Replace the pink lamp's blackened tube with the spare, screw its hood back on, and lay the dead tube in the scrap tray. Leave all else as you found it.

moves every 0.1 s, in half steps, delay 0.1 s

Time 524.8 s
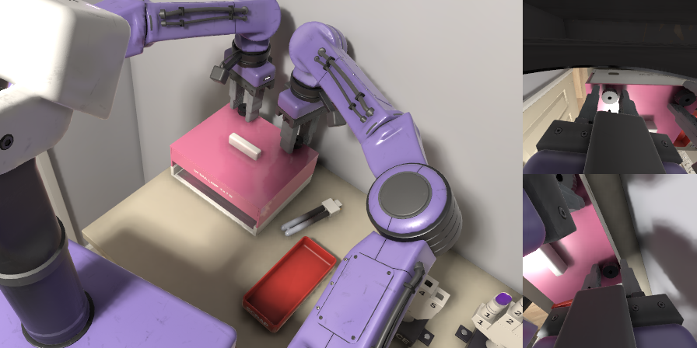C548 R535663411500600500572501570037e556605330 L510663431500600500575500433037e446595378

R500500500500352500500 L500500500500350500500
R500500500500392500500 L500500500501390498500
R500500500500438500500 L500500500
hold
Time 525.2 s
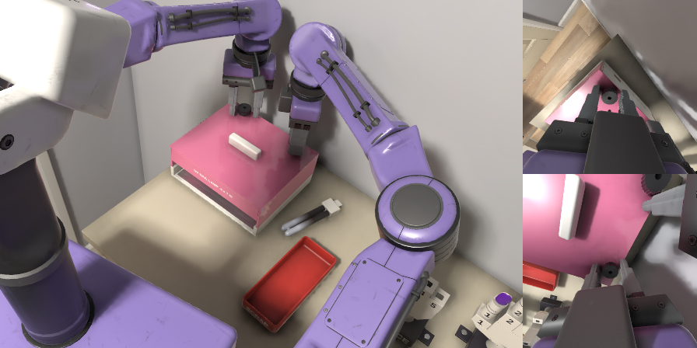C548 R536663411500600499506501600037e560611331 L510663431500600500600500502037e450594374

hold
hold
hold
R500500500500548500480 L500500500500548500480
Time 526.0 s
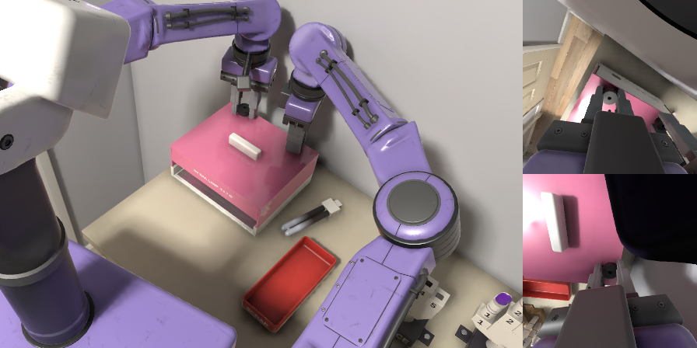C548 R535663411500600500546500589025e559609330 L510663431500600500592500460026e449594375

R500498500500656500500 L498500499500656500500
R500498500500656500500e471464494 L498500499500656500500
R500498500500656500500 L498500499500656500500
R500498500500658500500 L497500501500656500500
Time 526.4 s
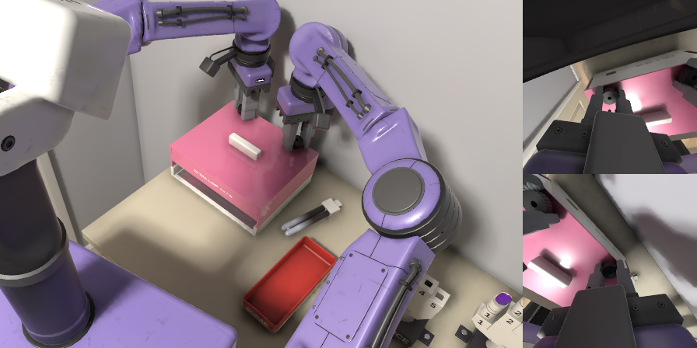C548 R535663411500600500597500524025e554602329 L510663431500600500530500405026e445596379

R500498500500658500500e462466498 L497500501500656500500
R500498500498656499500 L497500501500658500500
R500498500498656499500 L497500501500658500500e475524534
R500498500500656500500 L497500501500656500500
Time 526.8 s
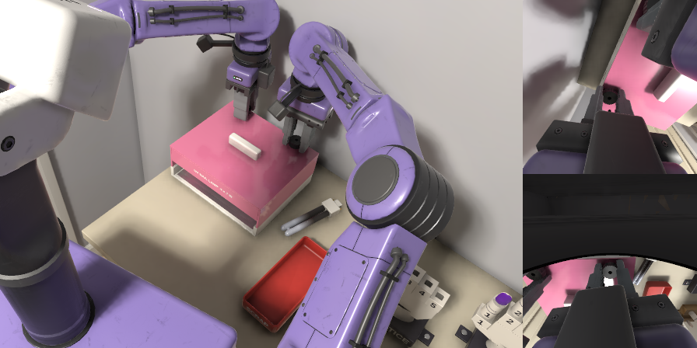C548 R536663411500600500581500442025e549597329 L510663431500600500448500415026e441598384

R500498500501648498500e457474500 L497500501500648500500
R500498500501608498500 L497500501500608500500
R500498500500562500500 L497500501500562500500
R500498500500526500500
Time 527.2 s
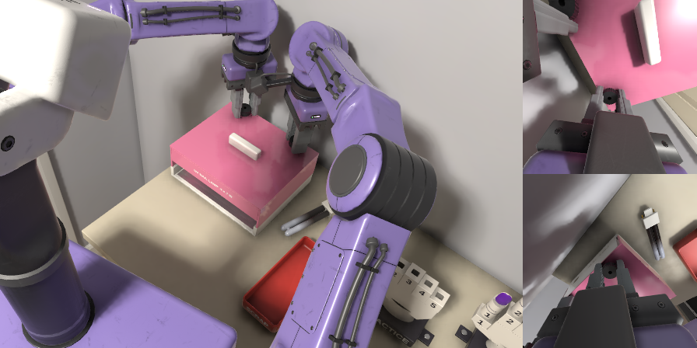C548 R536663411500600500521500402025e542593329 L510663431500600500404500472026e438602389

L497500501500508500500
hold
hold
hold
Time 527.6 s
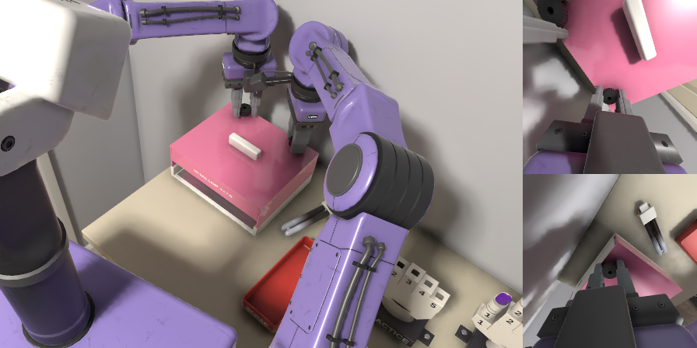C548 R536663411500600500514500401025e541592329 L510663431500600500402500479026e437602389

R500498500500452500511 L497500501500450500511
R498498499500404500500 L497500501500404500500
R498500499500364500500e540524501 L500500500500364500500
R498502499500350500500 L503500499500350500500
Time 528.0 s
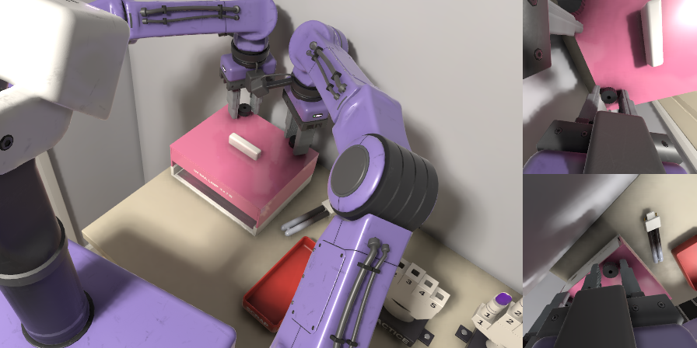C548 R535663411500600500542500409036e543593328 L510663431500600500412500452037e438601388

R500500500500346500500 L503498499500344500500
R502500501501344498500e543534504 L500498500500344500500
R500500500501344498500 L497498501500344500500
R500500500500344500500 L497498501500344500500
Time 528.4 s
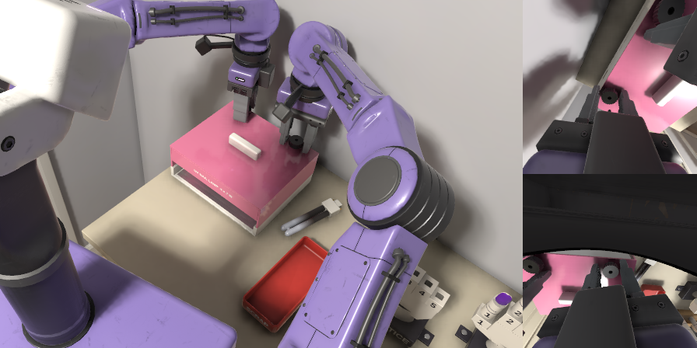C548 R535663411500600500596500471036e549597329 L510663431500600500477500403037e442598383

R501500498500344500500e536540505 L500500500500344500500e522490475
R500500500500344500500 L502500501500344500500
R500500500500344500500 L500500500500344500500
R500500500500344500500e528542508 L500500500500344500500
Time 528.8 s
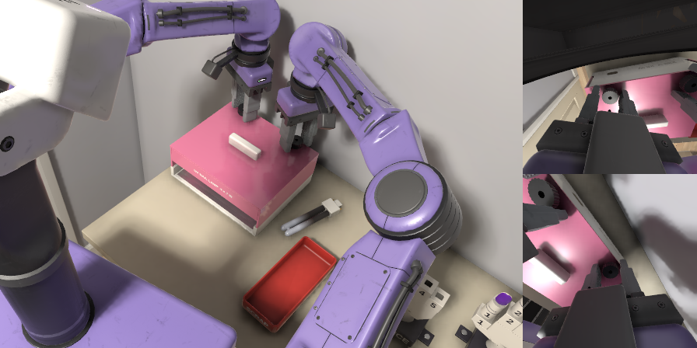C548 R535663411500600500585500553036e555603329 L510663431500600500559500419037e445596379

R500500500500344500500 L500498500500344500500
R500500500500352500500 L500498500500350500500
R502500501500392500500e516534504 L500500500500390500500
R500500500501438498500
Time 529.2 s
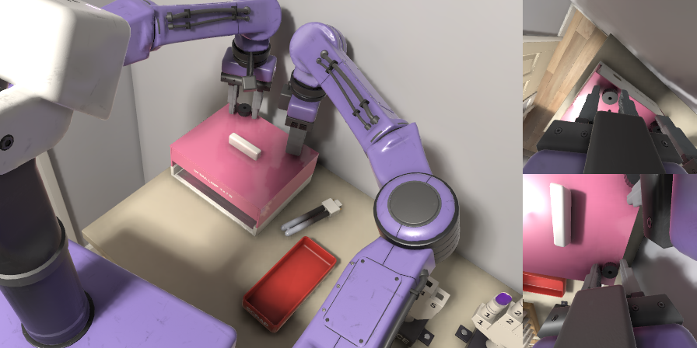C548 R535663411500600500517500598036e559610331 L510663431500600500599500490037e449595375

hold
hold
hold
hold
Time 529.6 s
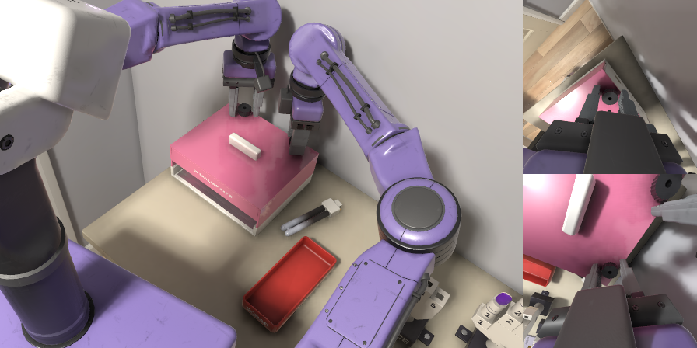C548 R535663411500600500499500600036e560612331 L510663431500600500600500507037e451595374

R500500500500548500480 L500498500500548500480
R500500500500596500500 L500500500500594500500
R500498500500636500500e481462492 L500500500500634500500
R500498500500650500500 L500500500500650500500
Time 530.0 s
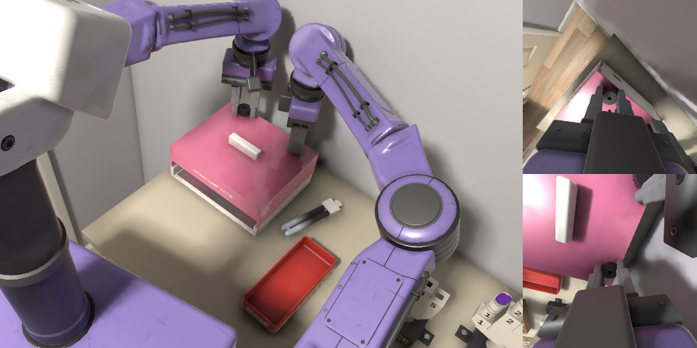C548 R536663411500600500528500596026e559610331 L510663431500600500598500479026e450595374

R500498500500654500500 L500500500500654500500
R500498500500656500500e472460492 L498500499500656500500
R500498500500656500500 L498500499500656500500
R500498500500656500500 L498500499500656500500
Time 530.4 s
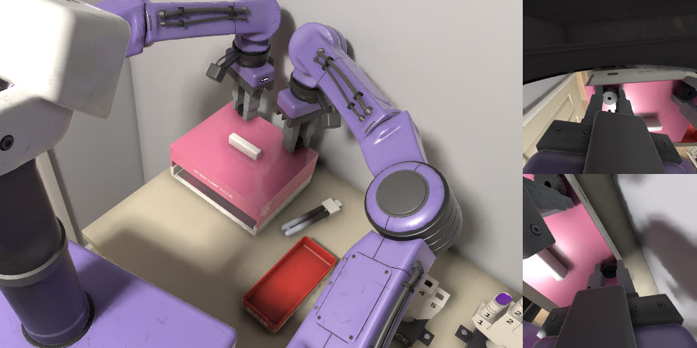C548 R535663411500600500590500543025e556604330 L510663431500600500550500413026e446595378

R500498500500656500500e466464496 L498500499500656500500
R500498500500656500500 L498500499500656500500
R500498500500656500500 L498500499500658500500
R500498500500656500500e458470498 L500500500500658500500e476526533
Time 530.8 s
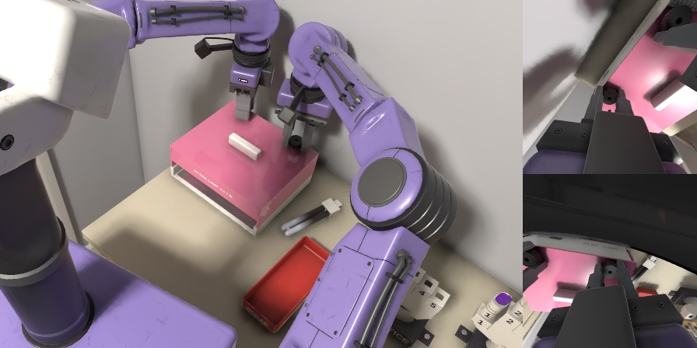C548 R535663411500600500592500461025e550598329 L510663431500600500467500406026e442597383

R500498500500658500500 L499500502500656500500
R502498501500650500500 L499500502500648500500
R502498501500610500500 L499500502500608500500
L499500502500562500500
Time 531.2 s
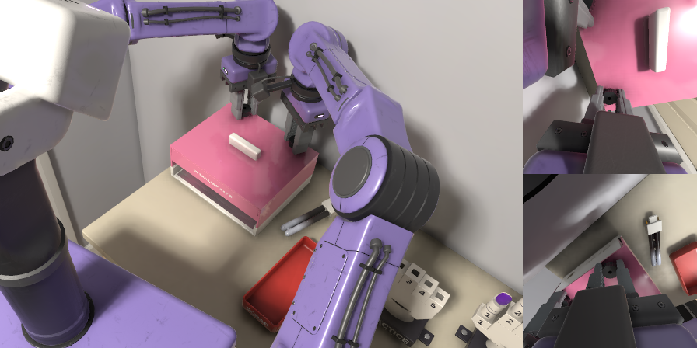C548 R535663411499600500532500405025e543593329 L510663431500600500408500461026e438601388

hold
hold
hold
hold
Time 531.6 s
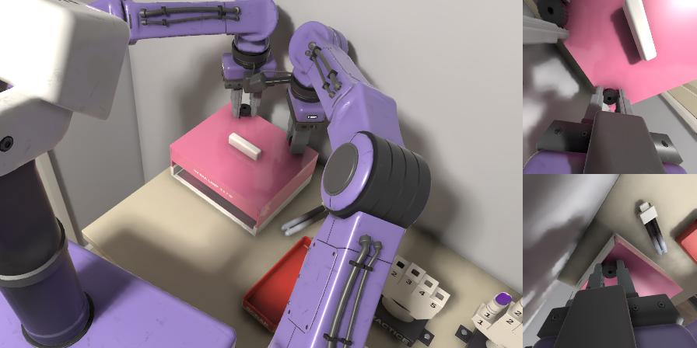C548 R535663411499600500514500401025e540592329 L510663431500600500402500479026e437602389

R501498498501452498511e521508500 L499500502500452500511
R501498498501404498500 L499500502500404500500
R501498498501364498500 L500498500500364500500
R501500498500350500500e546530504 L501498498500350500500
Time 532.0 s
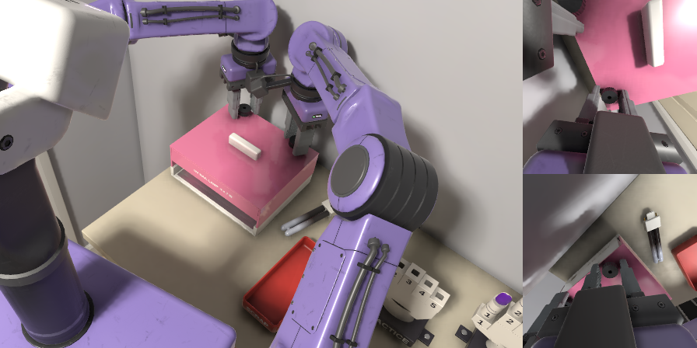C548 R535663411500600500542500409036e543593328 L510663431500600500412500452037e438601388

R500500500500346500500 L501498498500344500500
R499500502500344500500 L500500500500344500500
R499500502500344500500e540536505 L500500500500344500500e522486475
R500500500500344500500 L500498500500344500500
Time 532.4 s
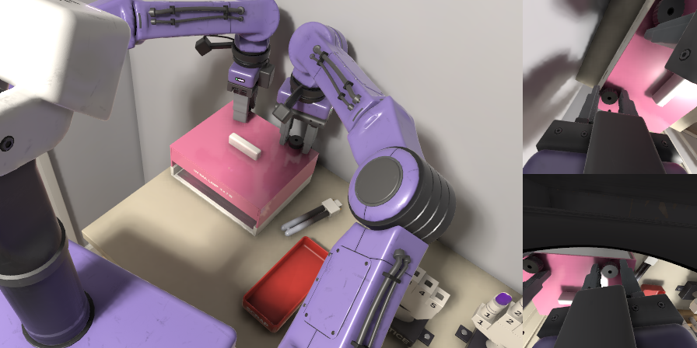C548 R535663411500600500596500471036e549597329 L510663431500600500477500403037e442598383

R503500499500344500500 L500498500500344500500
R500500500500344500500e533540506 L500500500500344500500
R500500500500344500500 L500500500500344500500
R500500500500344500500e529544506 L500500500500344500500
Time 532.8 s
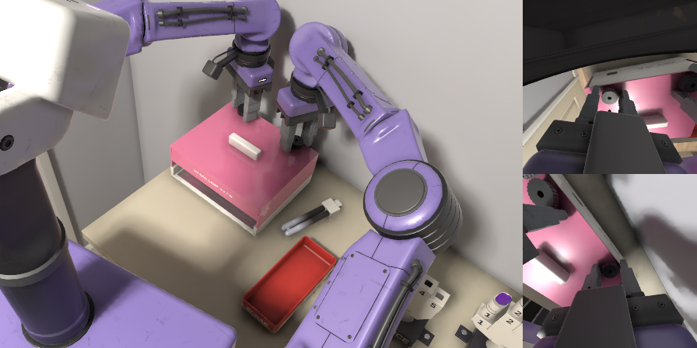C548 R535663411500600500585500553036e555603329 L510663431500600500559500419037e445595379

R500500500501344498500 L500500500500344500500
R500500500501352498500 L500498500501352498500
R500500500500392500500e514530503 L500498500501390498500
R500500500500438500500
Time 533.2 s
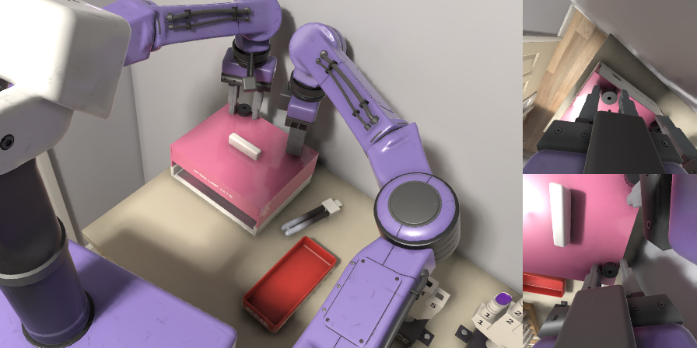C548 R535663411500600500517500598036e559609330 L510663431500600500599500489037e449595375

L500500500500474500500
hold
hold
hold
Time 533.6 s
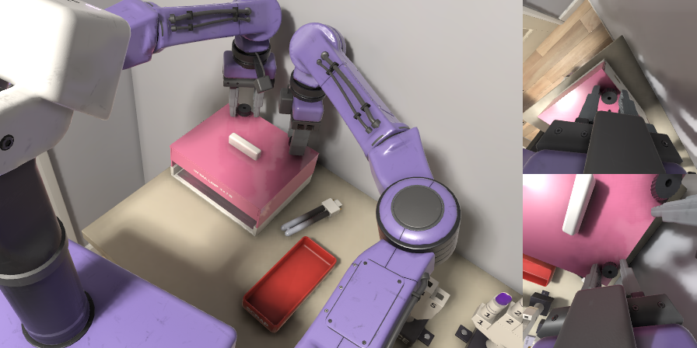C548 R536663411500600500499500600036e560612331 L510663431500600500600500508037e451594373

hold
R500500500500548500480 L500500500500548500480
R500500500500596500500e489476494 L500500500500596500500
R500500500500634500500 L498500499500636500500
R500500500500650500500 L500500500500650500500
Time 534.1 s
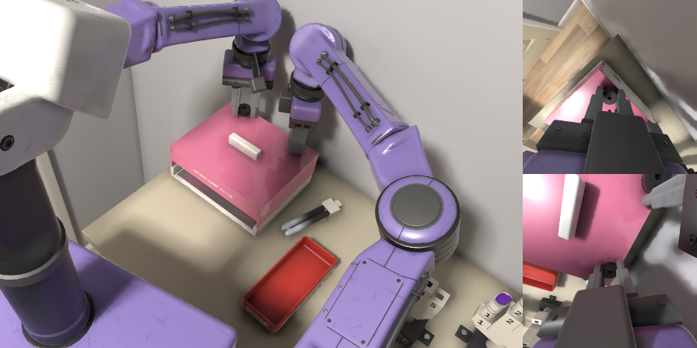C548 R536663411500600500518500598025e559610331 L510663431500600500599500489025e450594374

R500500500500654500500e476460494 L500500500500654500500
R500500500500656500500 L500500500500656500500
R500500500500656500500 L500500500500656500500
R500500500500656500500e468464497 L500500500500658500500
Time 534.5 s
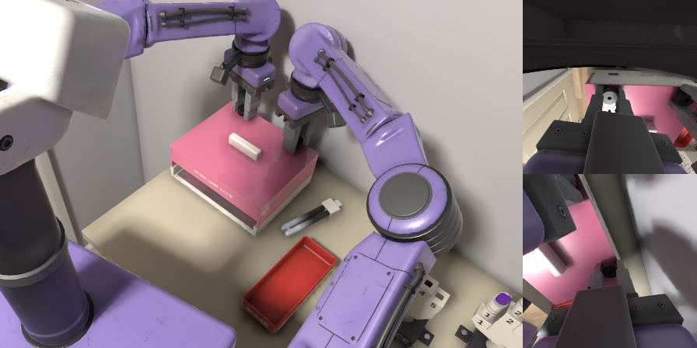C548 R535663411500600500585500553025e556604330 L510663431500600500559500419025e446595378

R500500500500656500500 L500500500500656500500
R500500500500658500500 L498500499500656500500
R500500500500658500500e461468497 L498500499500656500500
R500500500500656500500 L500500500500656500500
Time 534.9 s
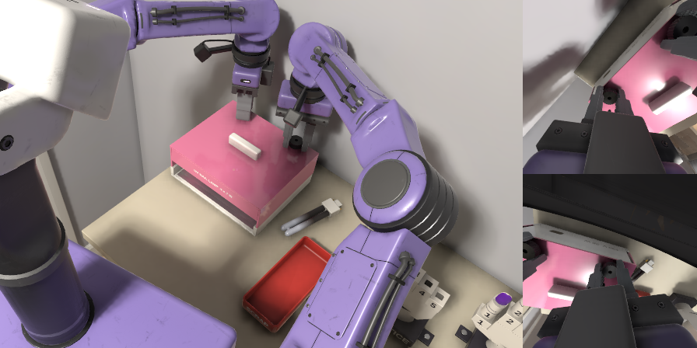C548 R535663411500600500596500471025e550598329 L510663431500600500477500403025e442597383

R500500500500656500500 L500500500500656500500e476526533
R500500500500648500500 L500498500500648500500
R500498500500610500500 L500498500500610500500
hold
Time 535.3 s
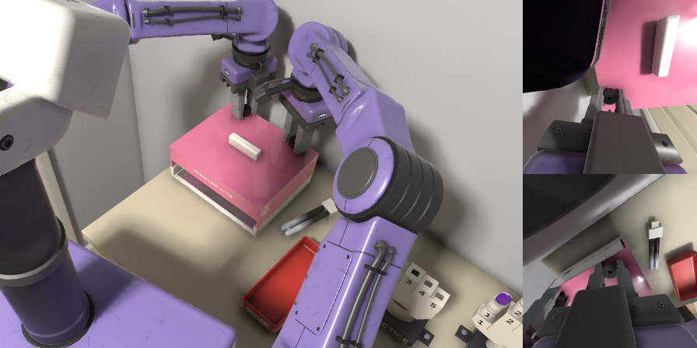C548 R535663411500600500541500409025e543593329 L510663431500600500412500453025e438601388

hold
hold
L500498500500502500500
hold
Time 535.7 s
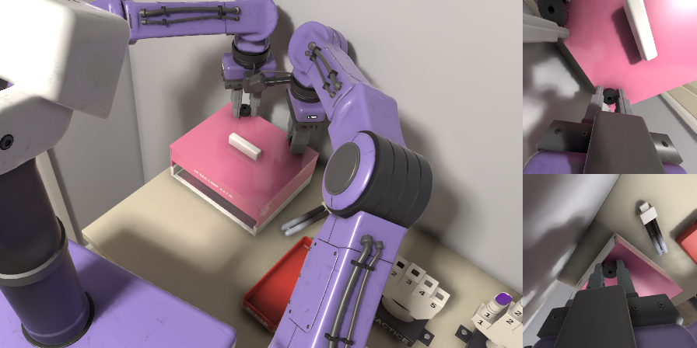C548 R535663411500600500515500401025e541592329 L510663431500600500402500478025e437602389

hold
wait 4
R501498498500452500512e519510499 L500498500500452500512
R501498498500406500500 L500498500500404500500
R501498498500366500500 L500498500500366500500
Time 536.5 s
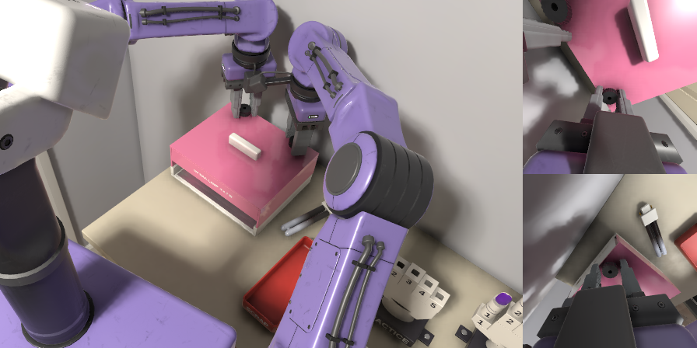C548 R535663411500600500525500403037e541592329 L510663431500600500405500468037e438602389

R501500498500350500500e546530502 L501500498500350500500
R500500500500346500500 L500500500500346500500
R500500500500344500500 L498500499500344500500
R500500500500344500500e540536505 L500500500500344500500
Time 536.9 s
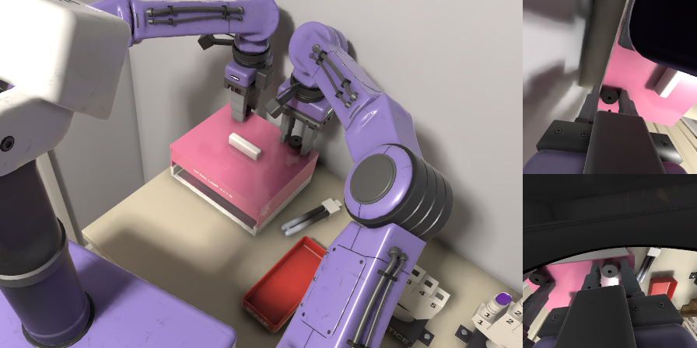C548 R535663411500600500587500451037e548596328 L510663431500600500457500410037e441598385

R500500500500344500500 L500500500500344500500
R502500501500344500500 L500500500498344499500
R500500500500344500500e533542506 L500500500500344500500
R500500500500344500500 L500498500500344500500
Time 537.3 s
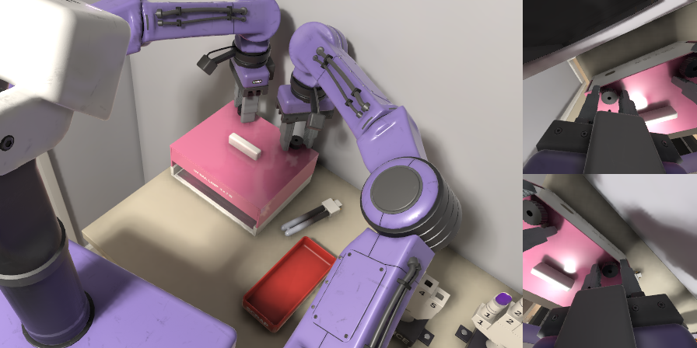C548 R536663411500600500594500534037e554602329 L510663431500600500540500408037e445596380

R500500500500344500500 L500500500500344500500
R500500500500344500500e524542506 L500498500500344500500
R500500500500352500500 L500500500500352500500
R500500500502392501500 L500500500500392500500
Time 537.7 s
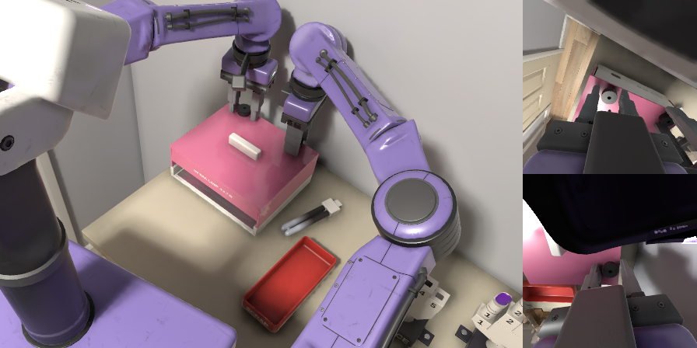C548 R535663411500600500536501593037e558608330 L510663431500600500596500470037e449595375

R500500500502438501500 L500500500500438500500
hold
hold
hold
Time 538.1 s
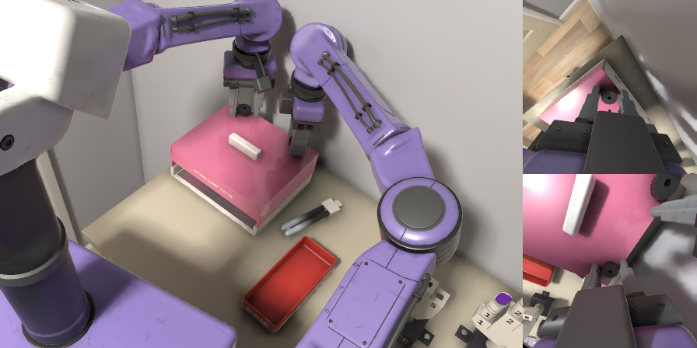C548 R536663411499600500500500600037e560612331 L510663431500600500600500507037e451595373

hold
R500500500500550500480e494488499 L500500500500548500480
R500500500500598500500 L500498500500598500500
R500500500498638499500e482466495 L498500499500638500500e471502530
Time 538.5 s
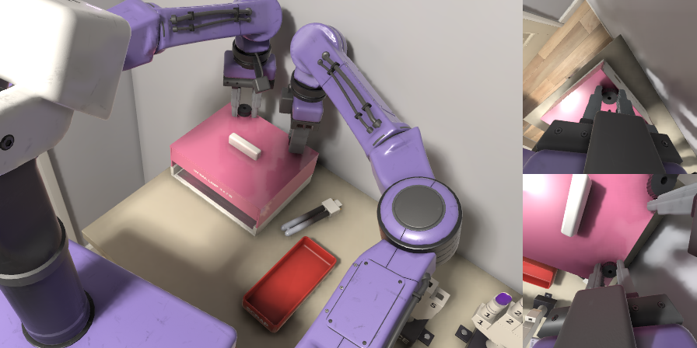C548 R536663411499600500511500599026e560611331 L510663431500600500600500497026e451595373

R500500500498654499500 L500500500500654500500
R500500500498658499500 L500500500500658500500
R500500500498660499500e471462496 L500500500498660499500
R500500500500660500500 L500498500498660499500
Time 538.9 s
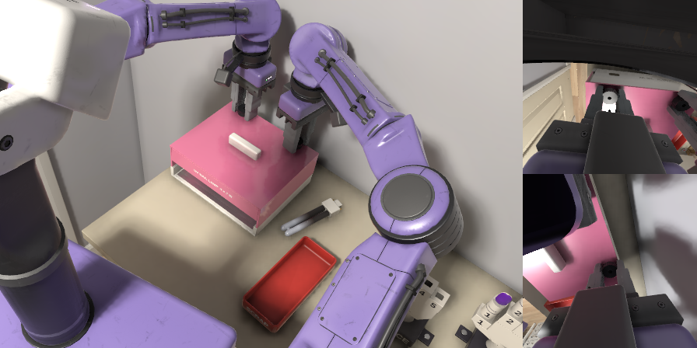C548 R536663411500600500580500560026e557605330 L510663431500600500565501424026e447595378

R500500500500660500500 L498498499498660499500
R500500500500660500500e463464497 L498498499500660500500
R500500500500662500500 L498498499500660500500
R500500500500662500500 L500500500500662500500
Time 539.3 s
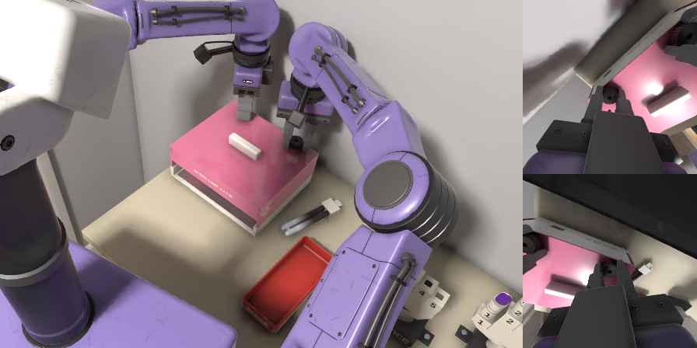C548 R535663411500600500597500477026e552599329 L510663431500600500484500401026e442597382

R500500500500658500500e457470500 L500500500500658500500
R500500500500642500500 L500500500500642500500
R500498500500618500500 L498500499500618500500
R500498500500590500500 L500500500500590500500
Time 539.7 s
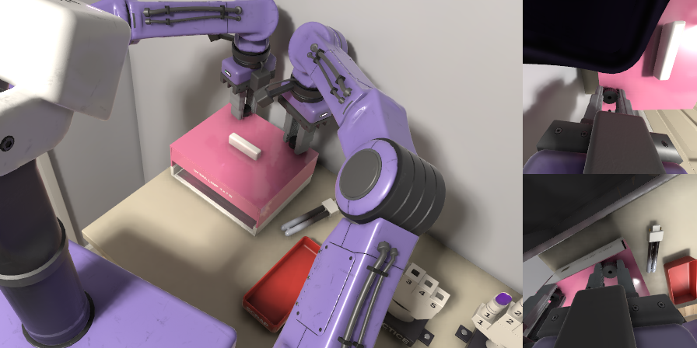C548 R535663411500600500550500413026e545594329 L510663431500600500417500445026e439600387

R500498500500566500500 L501500498500564500500
R500498500500542500500 L499500497500542500500
hold
hold
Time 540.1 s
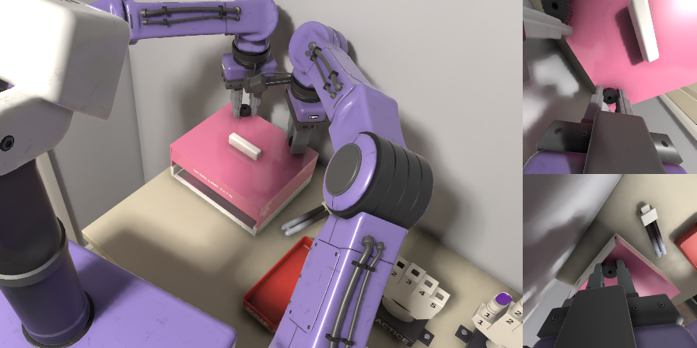C548 R536663411500600500517500401026e541592329 L510663431500600500403500476026e438602389

hold
hold
R500498500500452500511e520510501
R500498500500404500500
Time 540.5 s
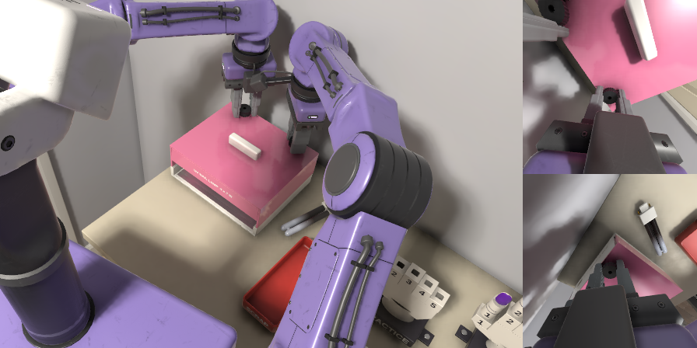C548 R536663411500600500515500401025e541592329 L510663431500600500402500478026e438602389

R500500500500362500500
R498502499500348500500e546530502
R498500499500344500500
R500500500501350498500
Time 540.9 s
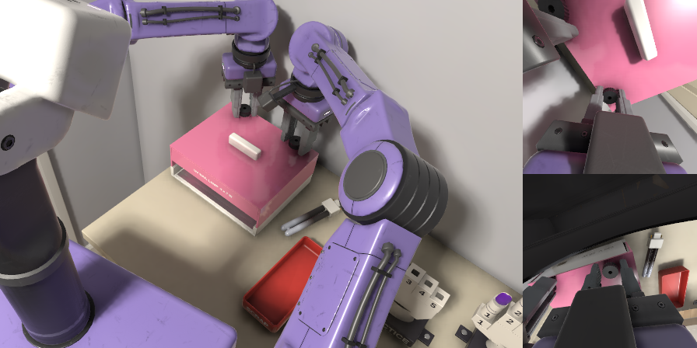C548 R535663411500600500576500434036e546595329 L510663431500600500402500478026e438602389

R501498498501390498500
R500498500500436500500
R500498500500474500500
hold
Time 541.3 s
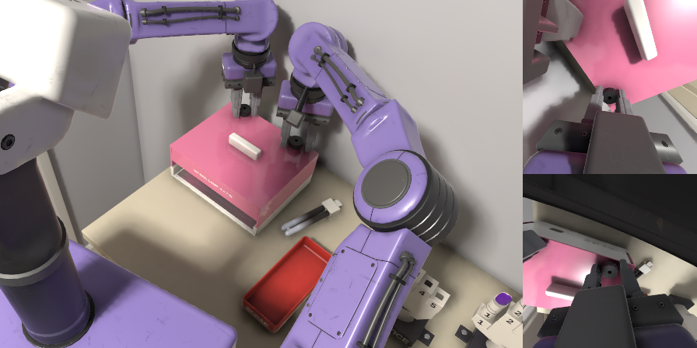C548 R536663411500600500599500487036e551599329 L510663431500600500402500478026e437601389

R498500499
hold
R498500499500520500480e500500500
R498500499500552500500
R498500499500584500500
